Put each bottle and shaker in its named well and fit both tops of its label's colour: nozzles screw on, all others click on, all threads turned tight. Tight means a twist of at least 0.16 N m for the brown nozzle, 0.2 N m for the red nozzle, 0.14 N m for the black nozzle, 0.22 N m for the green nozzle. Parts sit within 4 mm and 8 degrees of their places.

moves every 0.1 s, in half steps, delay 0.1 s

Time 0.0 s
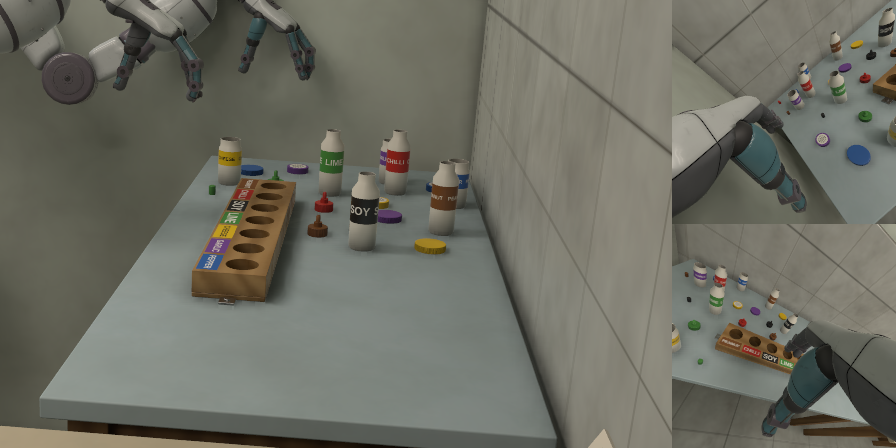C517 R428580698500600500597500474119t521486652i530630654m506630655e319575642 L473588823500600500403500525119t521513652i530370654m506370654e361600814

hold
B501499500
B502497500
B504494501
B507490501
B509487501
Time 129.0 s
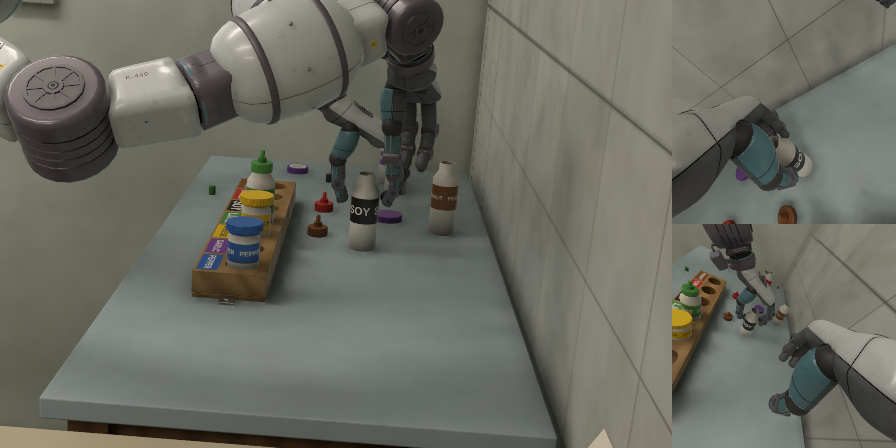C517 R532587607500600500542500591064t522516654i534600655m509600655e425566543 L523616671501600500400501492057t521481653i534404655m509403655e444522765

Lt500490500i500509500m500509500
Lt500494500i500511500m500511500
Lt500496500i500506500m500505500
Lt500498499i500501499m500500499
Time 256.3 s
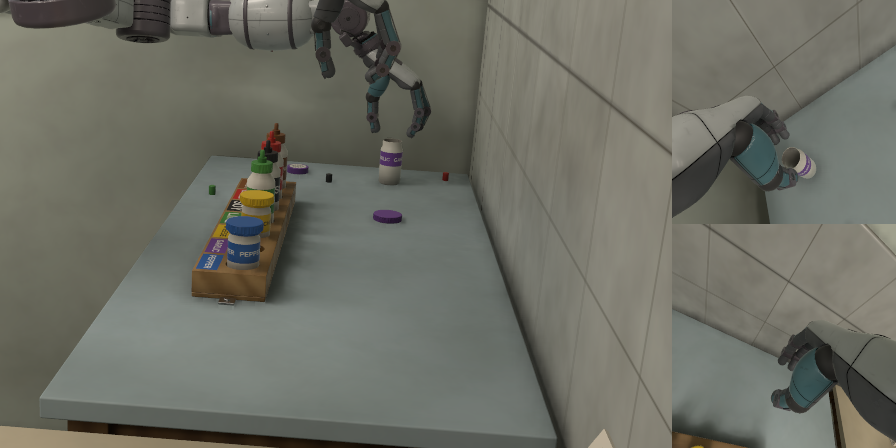C517 R511557629501600500598499482046t521524653i534591654m509591654e426522536 L541609788499600500400499509057t521480653i534404655m509403655e403560801

hold
L498518501501498497500
L498538501500498496500
L498554501
L500556500
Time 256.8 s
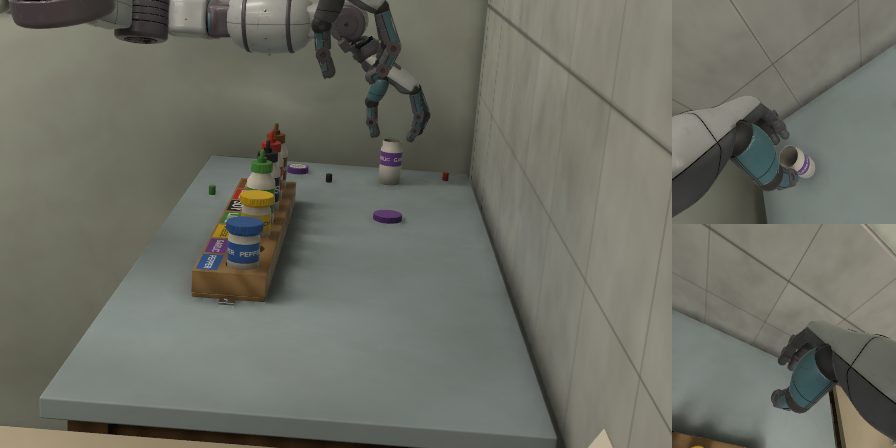C517 R511557629501600500598500482046t521524653i534591654m509591654e426522536 L541613788500600501400500509057t521480653i534404655m509403655e402561801

L500546500
L500530500
L500514500
hold
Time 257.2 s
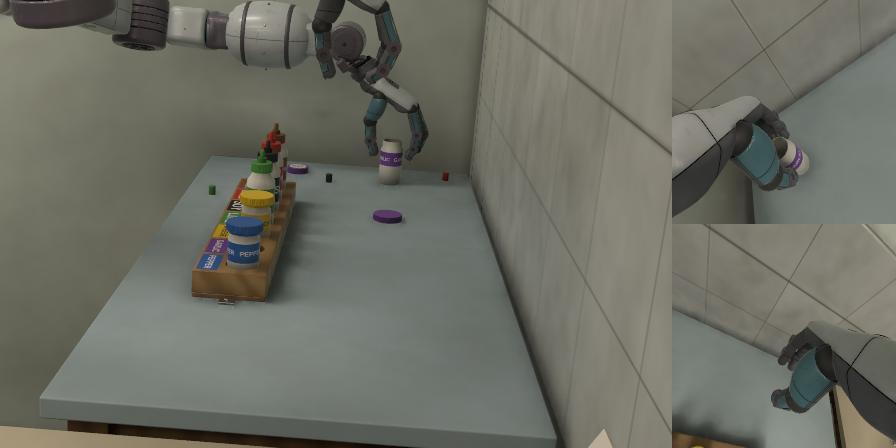C517 R511557629500600500598500482046t521524653i534591654m509591654e426522536 L541622788500600500400500509057t521480653i534404655m509403655e402564800

hold
Lt500498500i500502500m500502500
Lt500494500i500506500m500506500
Lt500491500i500509500m500509500
Lt500489500i500511500m500511500
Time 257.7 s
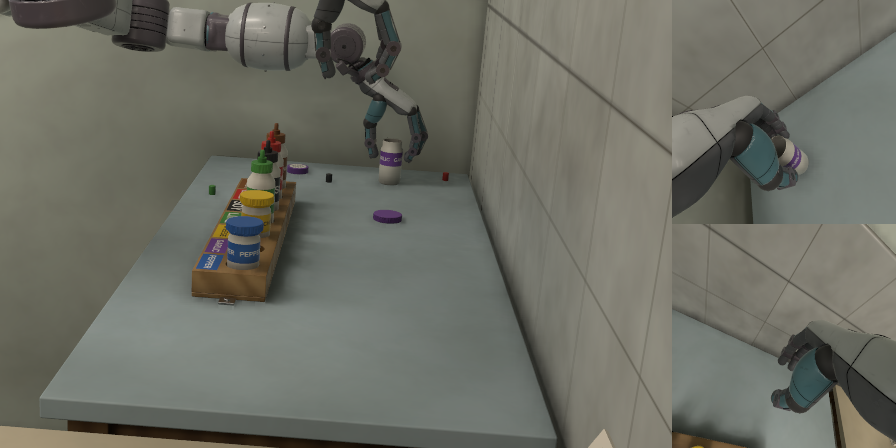C517 R511557629500600500598500482046t521524653i534591654m509591654e426522536 L541623788501600501400500509054t522479653i534406655m509405655e402565800

Lt500496500i500505500m500505500
Lt500501500i500502500m500501500
Lt500495499i499503499m500502499
Lt501488497i499505498m500504498
L499498498t501484497i499507498m499506498
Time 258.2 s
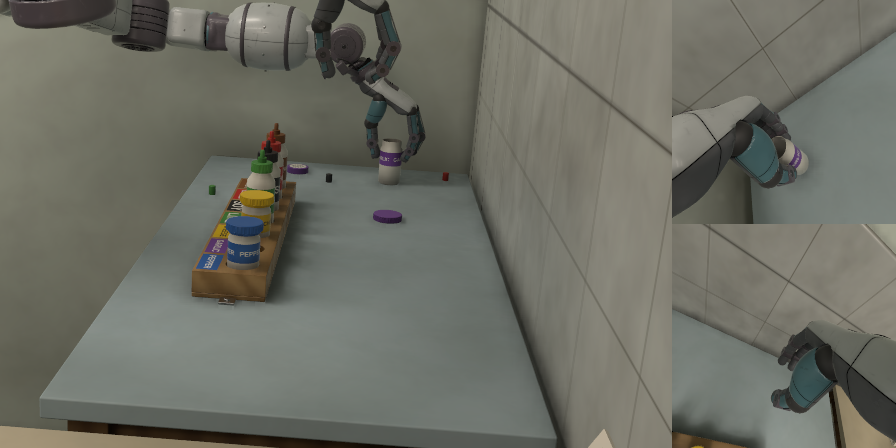C517 R511557629500600500598500482046t521524653i534591654m509591654e426522536 L541623788501600501400500509043t521475654i534412655m509412655e402565800

L498484496
L494468489i499509498m500507498
L485460467500502500500
L473462444
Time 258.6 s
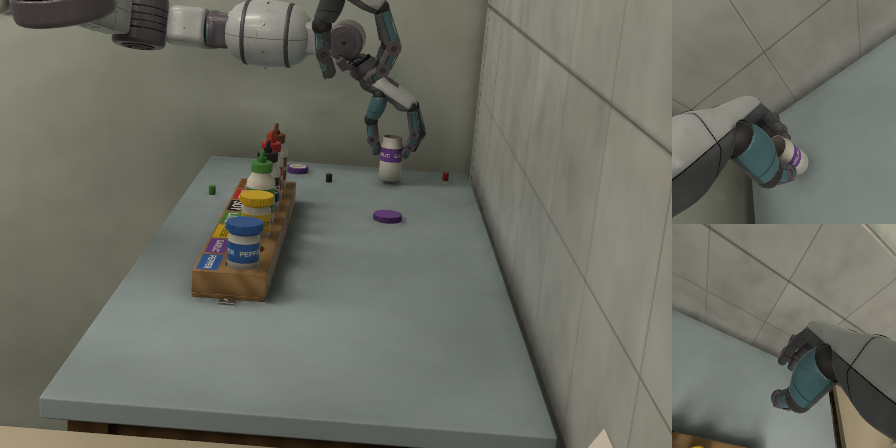C517 R511557629500600500598500482046t521524653i534591654m509591654e426522536 L541620787501600501400501509040t521473653i534412654m509413654e401564801

L464468422500502500500e481476519
L460472410
L459472404498504501500
L459472404
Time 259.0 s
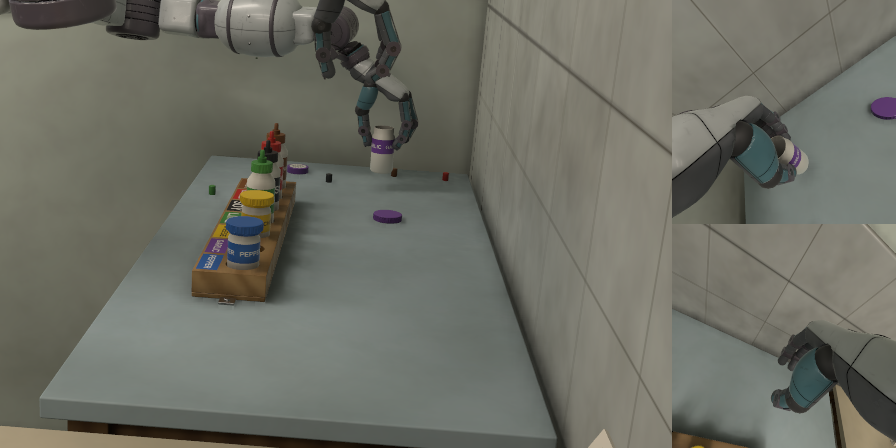C517 R511557629500600500598500482046t521524653i534591654m509591654e426523536 L534613772501600501400501510040t521473653i534413654m509413654e397559804

L459472404498504501500
L457472405
L457472405498504501500
L460474406
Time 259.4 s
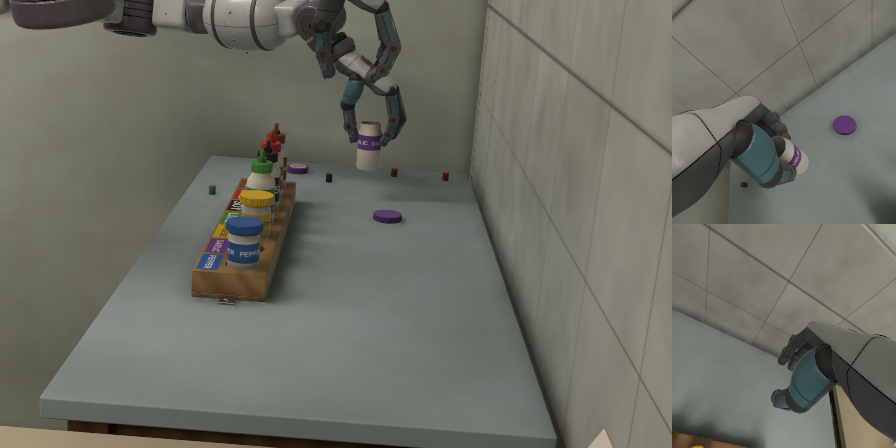C517 R511557629500600500598500482046t521524653i534591654m509591654e426523536 L526607751501600501401501512040t521473653i534413654m509413654e396558805

L459474404501504502500e516504492
Re500494500 L459472404
L459472404498502501500
L457472405498504501500
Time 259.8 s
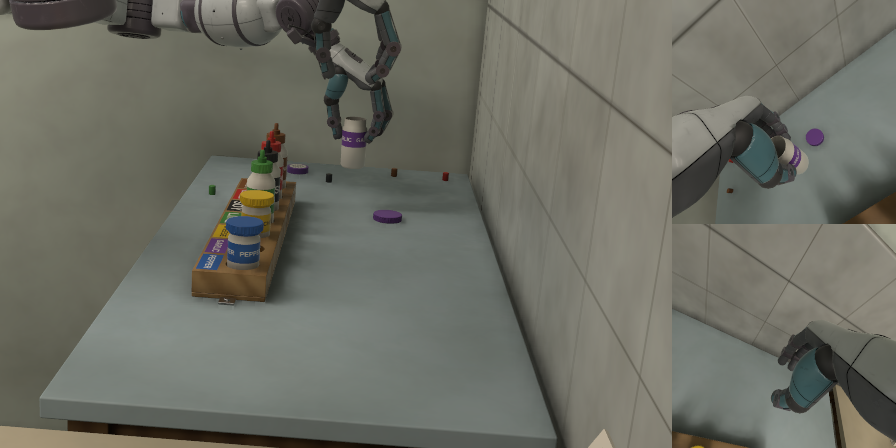C517 R511557629500600500598500482046t521524653i534591654m509591654e426522536 L517601731501600501401501514040t521473653i534413654m509413654e399559803

L458474407
L460474406
L459474404499504503500
L459472404
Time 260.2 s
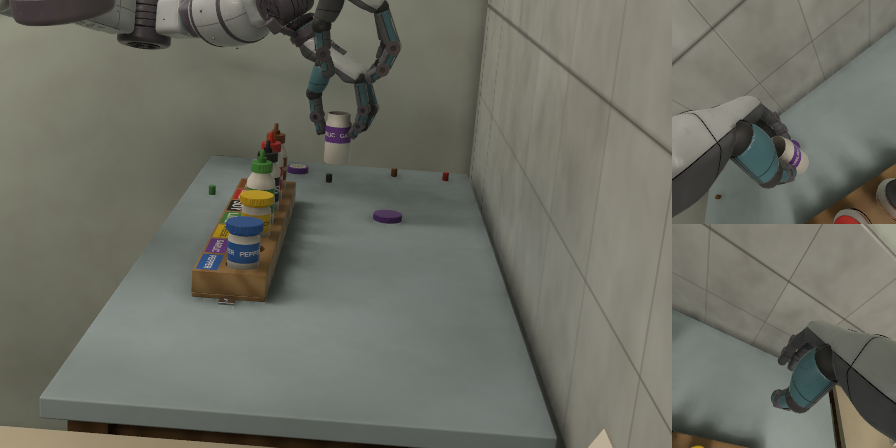C517 R511557629500600500598500482046t521524653i534591654m509591654e426522535 L509595710502600500401502516040t521473653i534413654m509413654e406564798

L457474405500504500500e547522455
L457474405e549520452
L459472404500504500500e554520444
L459474404
